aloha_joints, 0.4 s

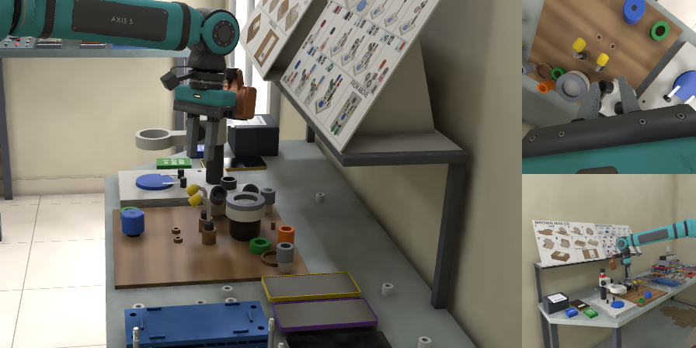R joints -6 3 98 -6 88 -19, 649 35 155, -14 -12 -98, -44 90 -5, 30. Camera 51 -1216 637, 47 81 -35, 87 -49 4
[-0.100, 0.044, 1.708, -0.106, 1.537, -0.339, 0.27]

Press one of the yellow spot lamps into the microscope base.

[-0.073, 0.076, 1.734, -0.143, 1.522, -0.544, 0.24]
